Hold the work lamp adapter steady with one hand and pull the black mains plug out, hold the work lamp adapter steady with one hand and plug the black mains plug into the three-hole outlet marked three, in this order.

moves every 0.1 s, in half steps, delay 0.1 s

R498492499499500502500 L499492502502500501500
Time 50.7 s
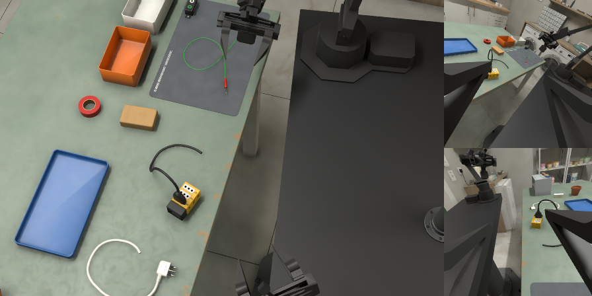C562 R502798468477510403403489522066 L510782346464522591592495538066

R494498490502502501500 L485500508493498501500
R487504473503504499500 L459514519481494501500
R475516449509510496500 L422536536464492499500
R465528425512512490500 L389554553450492497500
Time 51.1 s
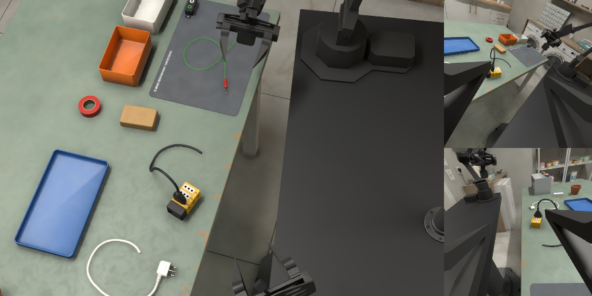C562 R501799466476511404403489523066 L507784347463527589592498539066

R457538410515516488500 L370568563445498494500
R452542405516516486500 L366574568444504491500
R451542404518516487500 L372576569448512491500
R450542406518516487500 L381576569455518490500
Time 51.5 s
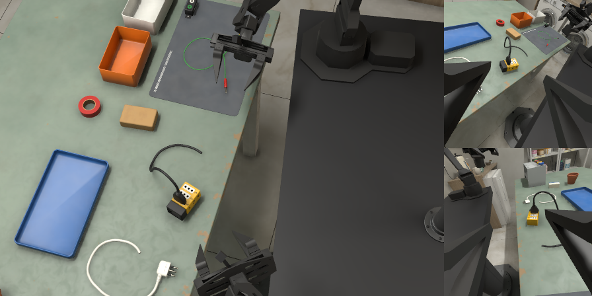C562 R495805453470522407405494529066 L489795356464553577592507538066

R451542407517516489500 L392574568462526491500
R455542409517516489500 L402574566466532491500
R456542412517516489500 L411572562472536492500
R457542414516516486500 L421572560476540494500
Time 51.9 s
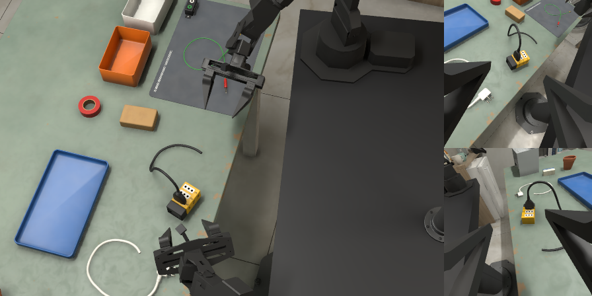C562 R489813440464533413407497537066 L474807366477570568597510523066

R457542419516518486500 L431570559480542494500
R457542421516518486500 L440568559484546496500
R457542426517516489500 L450566557488548496500
R458542429517516489500 L460566556493550496500
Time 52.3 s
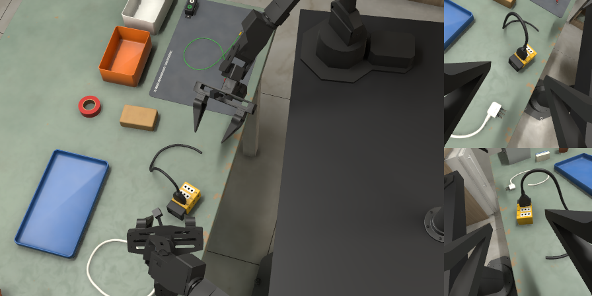C562 R483820430460543419410500544066 L465818374493577563600508501066

R459540431517516489500 L471564552496552495500
R461540432517516489500 L479564552500554496500
R463538436516514490500 L489562551502556496500
R464538439514512494500 L499562549504558497500
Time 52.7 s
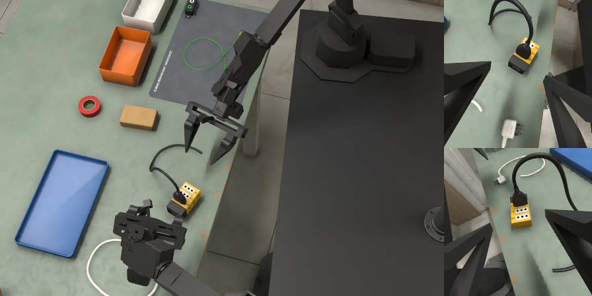C562 R477829419457556429415503553066 L460831384515579559595505469066

R467532447511508497500 L505554543506552497500
R473524457 L509540534505544498500
R480512469 L509524525505530498500
hold
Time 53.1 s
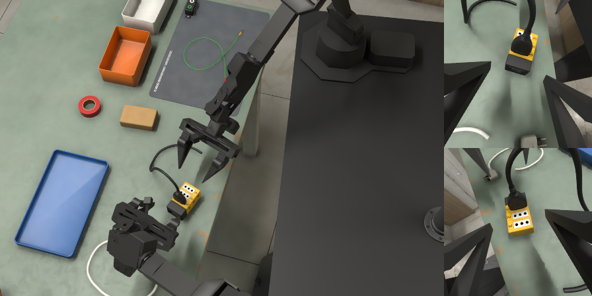C562 R473836412456562435418503557066 L461841389532577554583504445066

hold
hold
R492488489 L499488511
R487494482 L501500519500502504500
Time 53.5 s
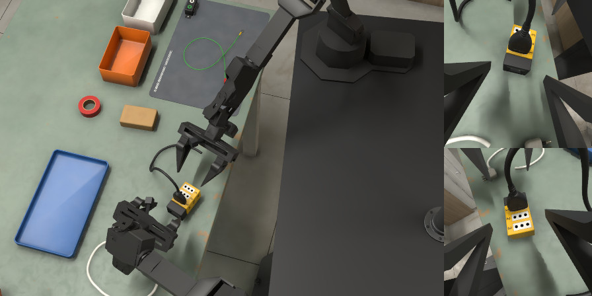C562 R472837411456562435418502557066 L462842390535577553581503442066

R479502471 L508514529499502506500
R468516454497500501500 L518536543498502508500
R459528440 L525550556500502509500
R461530441 L526548554
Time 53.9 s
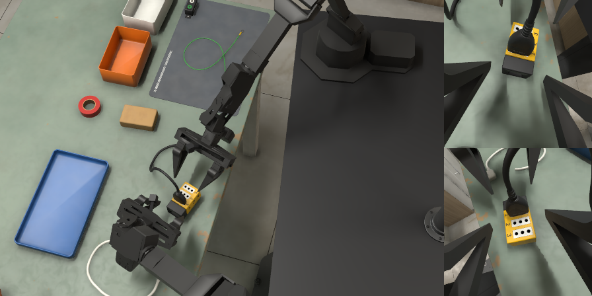C562 R470839408456562435418502557066 L463846392535578551580503441066

R467524451498500504488 L522536548503502506495
R477512466 L512516533
L503500524505500503460
L498490517505500503460
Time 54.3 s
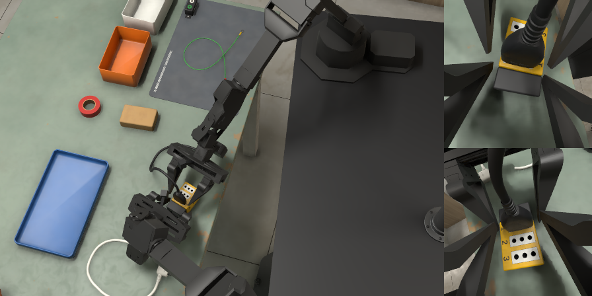C562 R465845401457562435418503557054 L468855398534580550580504440046

L495488513504500502490
L496488512504500502490
L497488510504500502490
hold
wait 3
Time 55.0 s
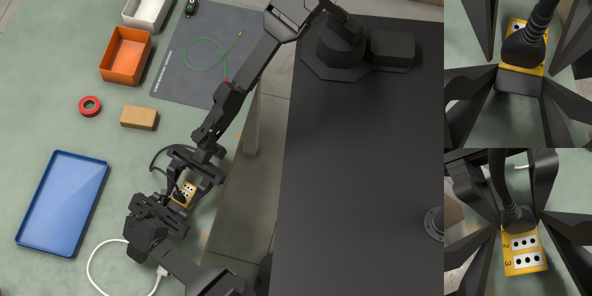C562 R465846400457562435418503557054 L467855399533579551580505440045

R492460498495500504496 L502508501498502499500
R491440504492500507492 L506526492495502497500
R489436503 L507530490
R489434503
R489436499491500509460
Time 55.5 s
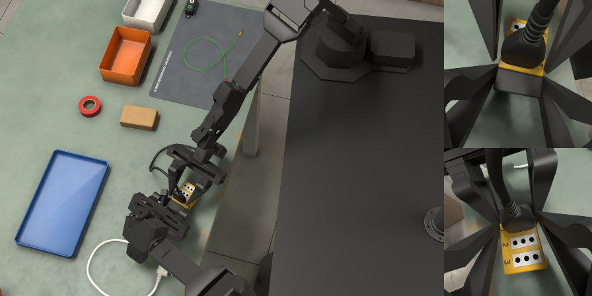C562 R465846401457562435418503557046 L467855399534579551580504440045

R493440496492498507460
R492442498492500507490
R491442495492500507490
R491442495492500507490
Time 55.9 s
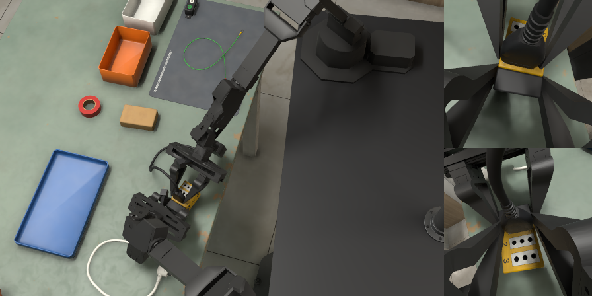C562 R465845401457562434418503557034 L467855399534579551580504440045

hold
hold
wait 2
R482410486487500511500 L494546472489500499500
R474384480485502517500 L484560458485498499500
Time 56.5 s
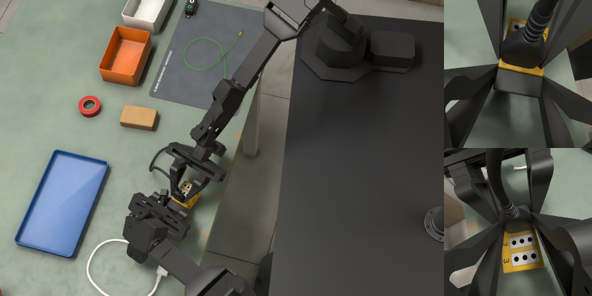C562 R465845401457562434418504557034 L468855399534579551580504440045

R472378476491500527500 L481562454
R471376474495498531500
R468366474479500518500
R466356478459504501500
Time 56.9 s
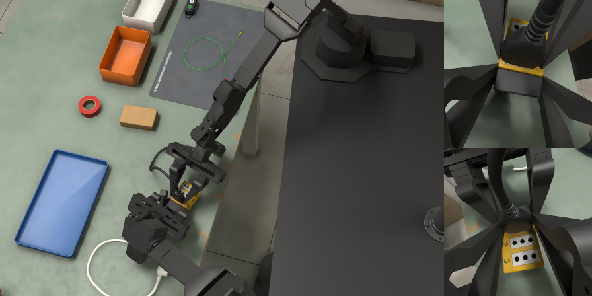C562 R465844401456563436418500557034 L467855399534579551580504441045

R467356476463502506500
R472368476478500516500
R476376476486500522500
hold
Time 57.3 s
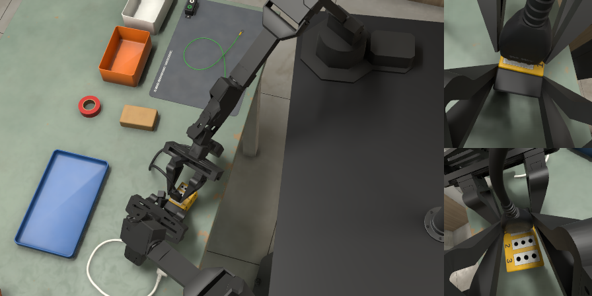C562 R463842400458560432418507557034 L466855398533579551581504441045

hold
hold
R492430489492500511500
R493430492 L499560468
R504434509496490507500 L511546483489504499500
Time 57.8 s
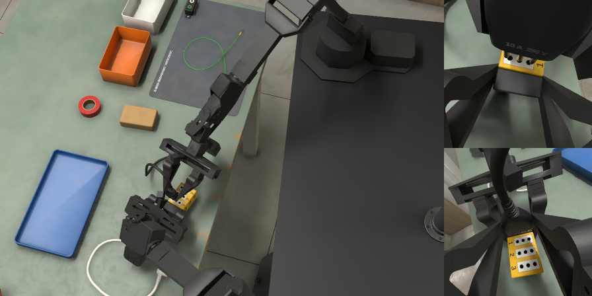C562 R461835399455556431418504557034 L465855398533579552581504441045

R519440528498482504500 L522534498492506498500
R526448545501484503500 L524530501
R526456550500492504500
R522460536496500507500 L524530501
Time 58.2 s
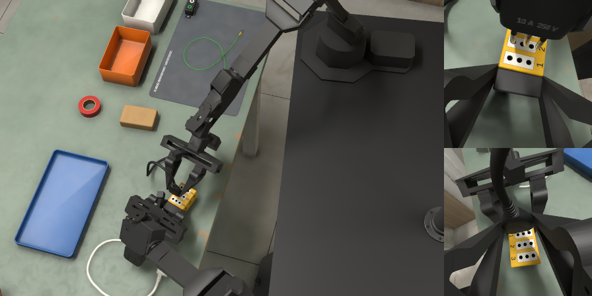C562 R463835401459558429415504553034 L466855398533579551581504441045

R518464518494504508500
hold
R503456499
hold
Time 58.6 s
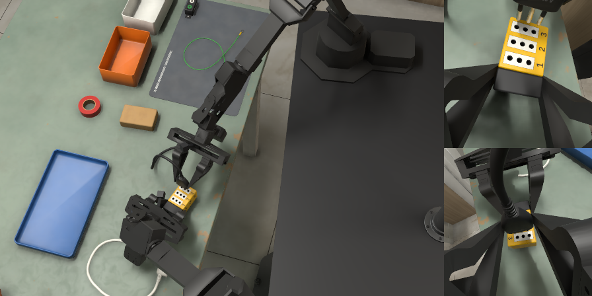C562 R468837407460559430414503552034 L466855398533579551581504441045

hold
R498474499495504504500
R501496503499506502500
R501502503499506502500
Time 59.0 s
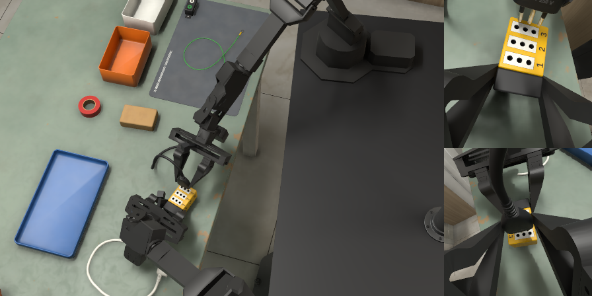C562 R468837407459559430415504553034 L466855398533579551581504441045

R501502503499506502500
R500504500499506502500
R500508500
R501510498
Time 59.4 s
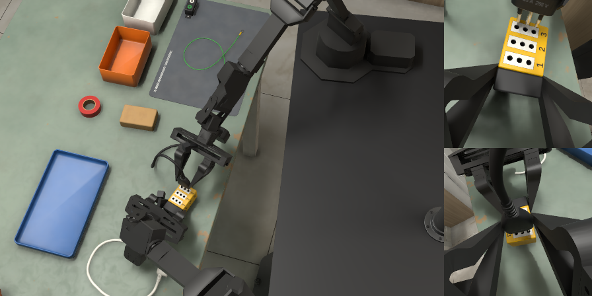C562 R468838408457559432416503555034 L466855398533579551581504441045

R503512499499502497500
R504514500
R504518500502502496500
R506518501
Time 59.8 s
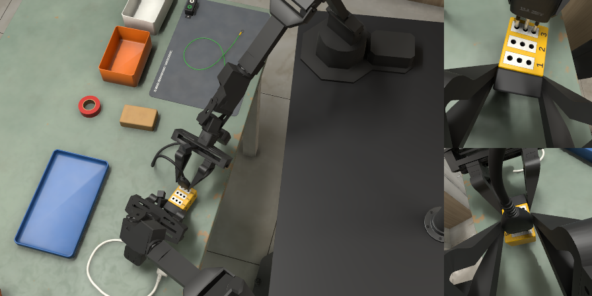C562 R468840408456559432418503557034 L466855398533579551581504441045

hold
R504510502
hold
R505516503
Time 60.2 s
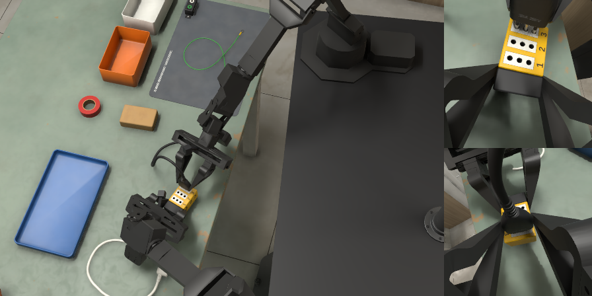C562 R468841408456559433418504557034 L466855398533579551581504441045

R509544514505498494500
R515578523510496489500
R524604533517496489500
R529612540524498492500
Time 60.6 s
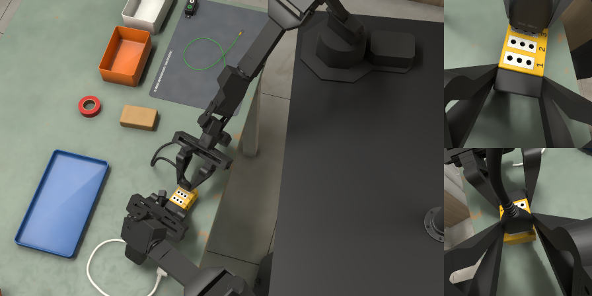C562 R468843408457560432417504556034 L466855398533579551581504441045

R529614540523500487500
R527612539519500481500
R527612539
hold
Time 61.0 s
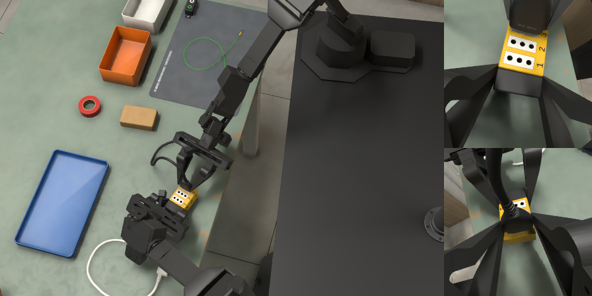C562 R469844409457560432417504556034 L467855399533579551581504441045

hold
R501524516506502497500
R481458497496502507500
R477442492494502511500
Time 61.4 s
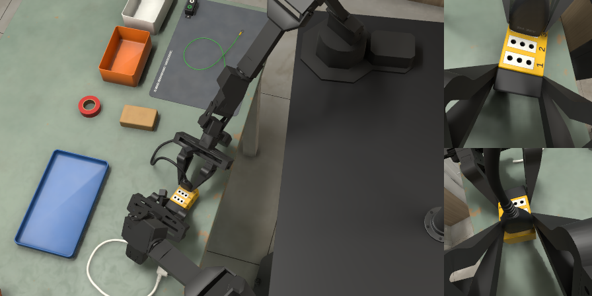C562 R469845409458560432417504555034 L467855399533579551581504441045

R477440492
hold
hold
R485462494495500509532 L506508501497502501521
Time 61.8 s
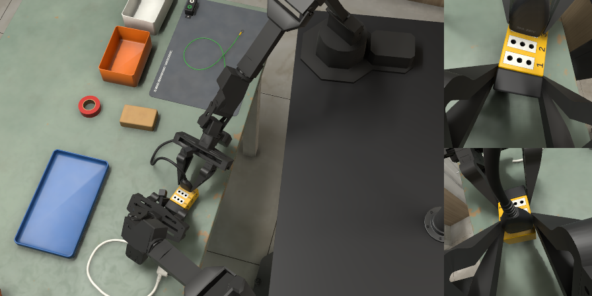C562 R469845409458560432417504556034 L467855399533579551581504441045

R492478498498500504500 L496486503502500501500
R502472510 L487464495
R513454523 L473438483
R526428545 L459412463
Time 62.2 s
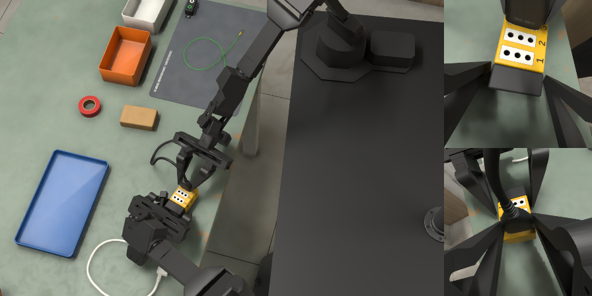C562 R469845409458561432417504555034 L467857398534580549580502440066

R535394559495502506500 L448382448
R538364565 L441356440
R538356565 L442348438
R534372556 L451362447
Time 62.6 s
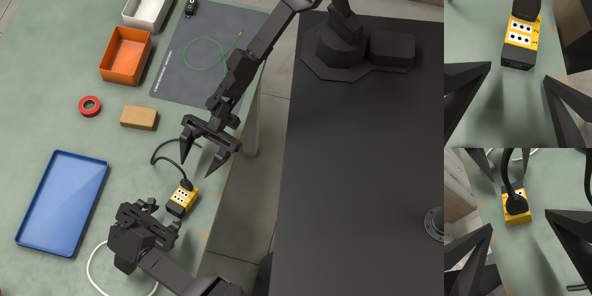C562 R474838417458562434417505556066 L462849391536580549581500441066

R525394542 L461382462
R516424526 L473406479
hold
L486436502
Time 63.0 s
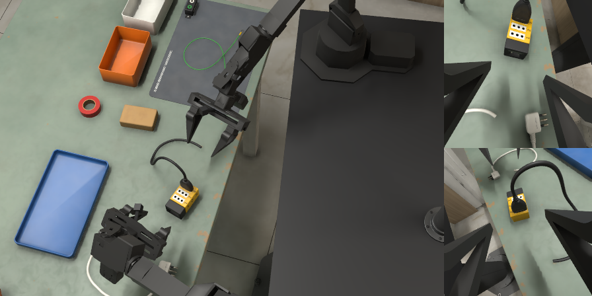C562 R479825425458561433418504556066 L457838383536579549581499441066

hold
R500464500
hold
hold
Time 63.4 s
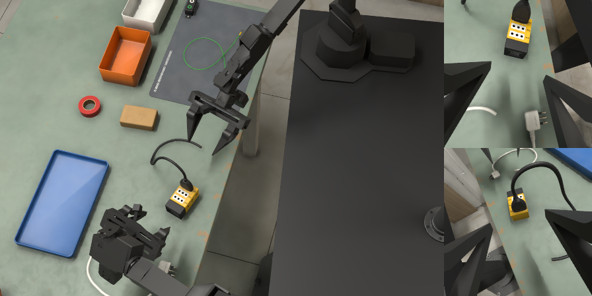C562 R479825425458561433417504556066 L457837382536579549581499441066

hold
hold
hold
hold
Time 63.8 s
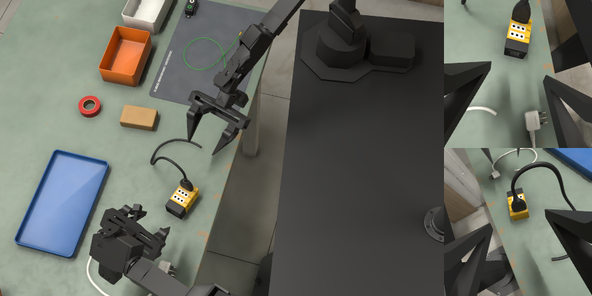C562 R479825425458561433417504556066 L457837382536579549581499441066

hold
hold
hold
hold
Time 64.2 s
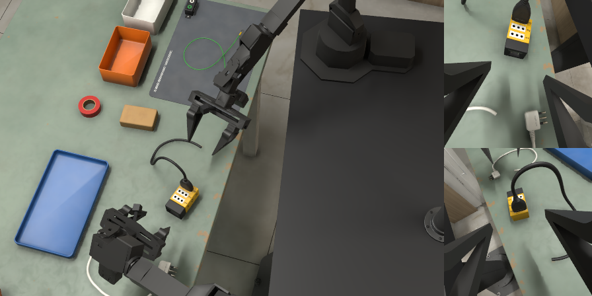C562 R479825425458561433417504556066 L456837382536579549581499441066

done
